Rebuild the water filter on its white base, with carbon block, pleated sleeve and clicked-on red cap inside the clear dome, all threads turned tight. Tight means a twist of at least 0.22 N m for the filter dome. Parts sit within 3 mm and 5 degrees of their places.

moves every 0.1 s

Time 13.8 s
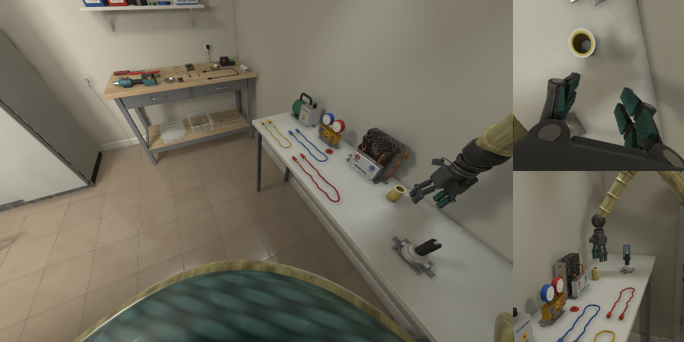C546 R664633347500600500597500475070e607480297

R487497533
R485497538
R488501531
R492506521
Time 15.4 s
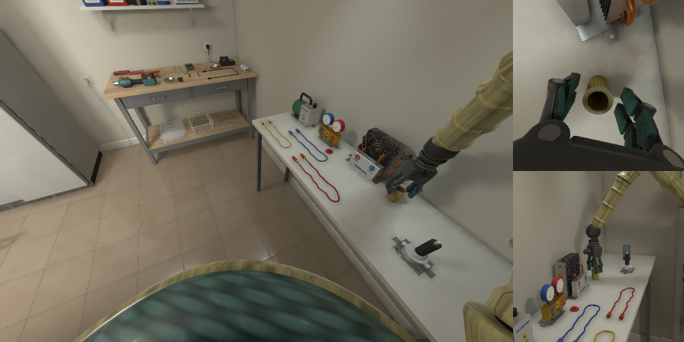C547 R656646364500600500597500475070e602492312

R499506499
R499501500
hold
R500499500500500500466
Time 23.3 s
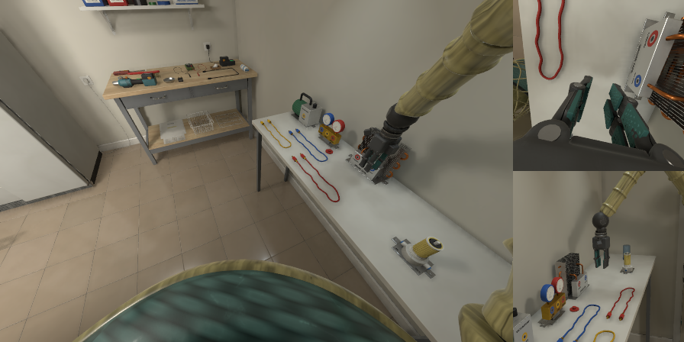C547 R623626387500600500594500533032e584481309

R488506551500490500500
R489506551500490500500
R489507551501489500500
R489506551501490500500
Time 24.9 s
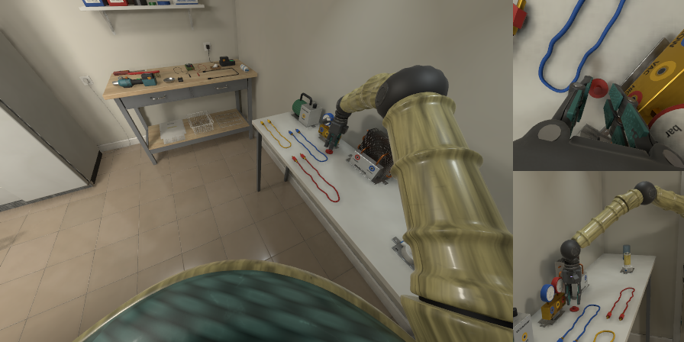C547 R609648449500600500571500570032e583536343

hold
R501501496505500496500
R501503493509500492500
R500505494507500493500
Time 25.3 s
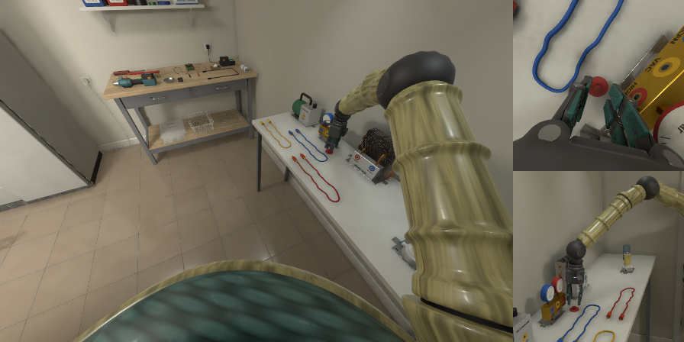C546 R609649447507599508571489570032e580530342

R500510498503500496500
R501515500501500498500
R501514500
R499508499
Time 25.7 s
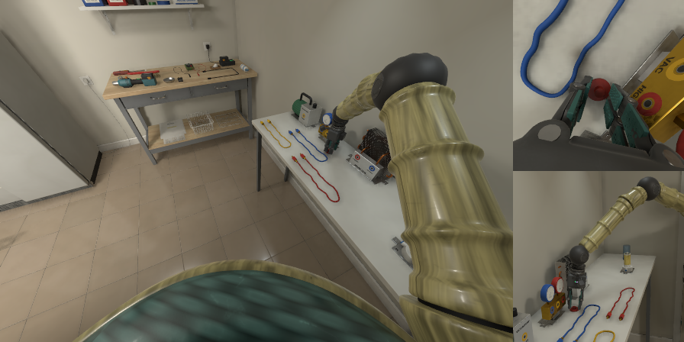C547 R609655447510599510571486569032e578531342

R498504499499500501500
R498502499496500504500
R498502498494500506500
R497502497494500506500
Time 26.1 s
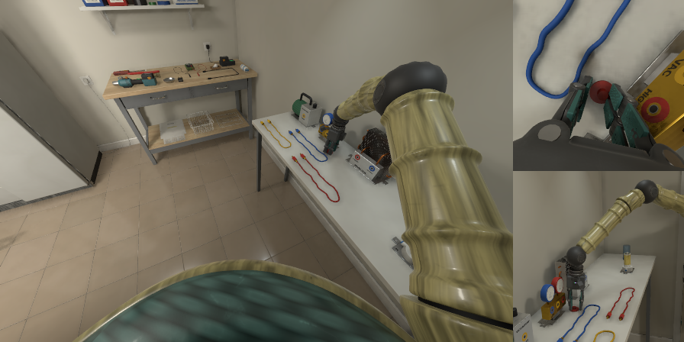C547 R608656446504600504571495570032e581535343

R497501497495500505500
hold
R499500500499500501500
hold
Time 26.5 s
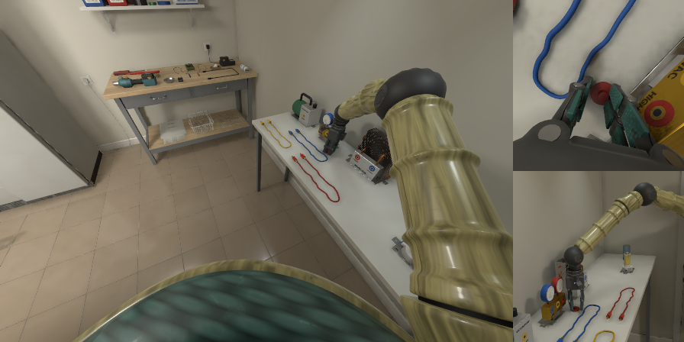C547 R608656446500600500571500570032e583537343

R500500500500500500476
hold
hold
hold
hold
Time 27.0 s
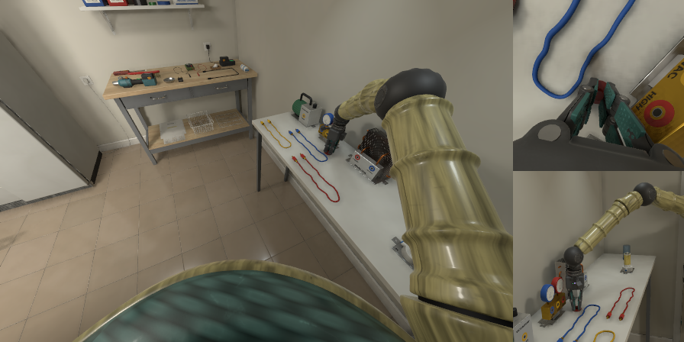C547 R608656446500600500571500570014e584538343

R499500499500500500494
hold
hold
hold
R497487495
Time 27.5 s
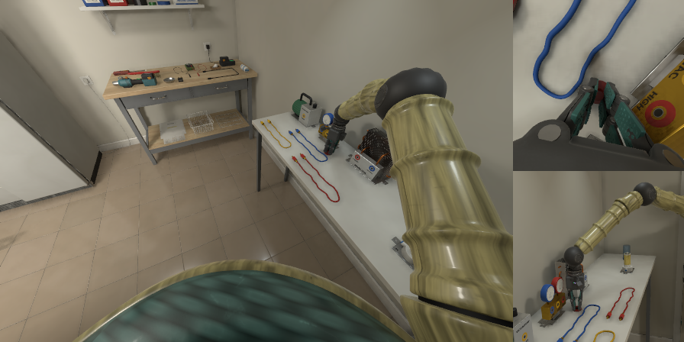C547 R608656445500600500571500570014e584537343

R494475487
R498469472500502500500
R503474457500503500500e499449479
R510480450500504501500e502450476
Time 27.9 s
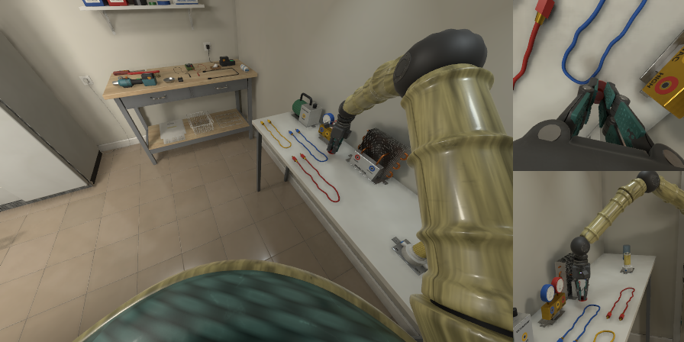C546 R608645434500600501573499568014e583519337

R513486448499504501500e506456475
R514488447499504500500
R514488446498504500500
R514487447499504500500
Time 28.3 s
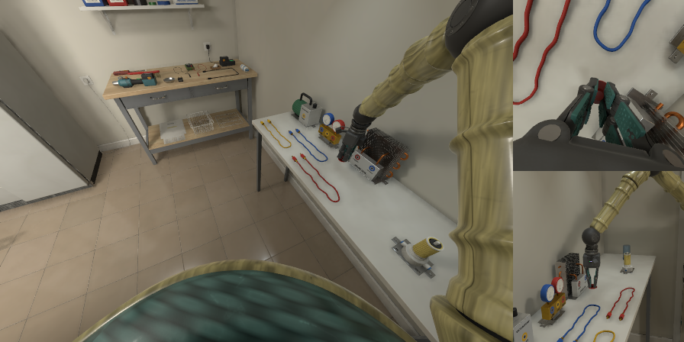C547 R613639411500600501577499564014e585500325

R514487447499504500500
R514488446499505500500
R514488447499505500500
R514488447499504500500
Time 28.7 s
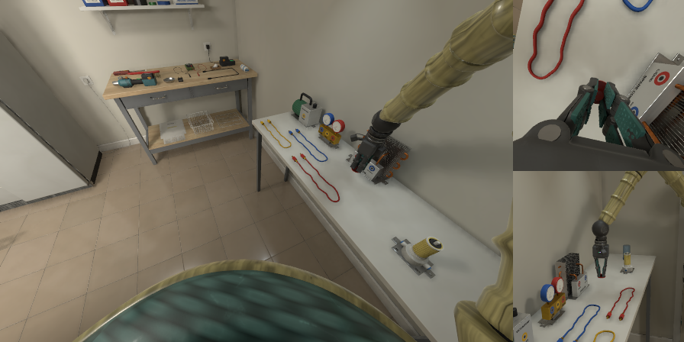C547 R620634388500600501581499559014e590486312

R513488448499504500500
R514488448499505500500e505476471
R514488448499505500500e504477470
R514488447499505500500e505478469
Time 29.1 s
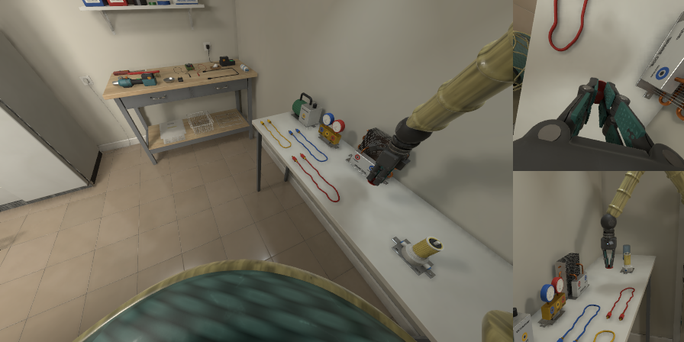C547 R626629365500600501585499553014e593474298

R513488447499504500500e506479468
R513488448499504500500e506480467
R513488448499504500500e505481467
R514488448499504500500e504482466
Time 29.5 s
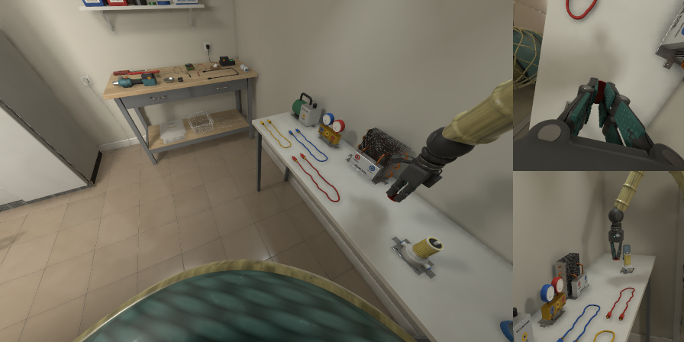C547 R631624342500600501588500548014e596465283

R514488448499504500500e503483466
R514488448499504500500e503484465
R514488448499504500500e502485464
R513490448499504500500e502487465
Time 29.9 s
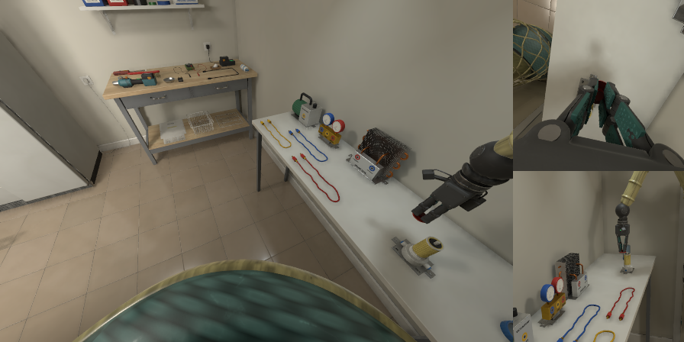C547 R638618319500600501591500542014e598458267

R512494451499504500500e503490469
R510504465e507497485
R506513481
R503511493499501499500
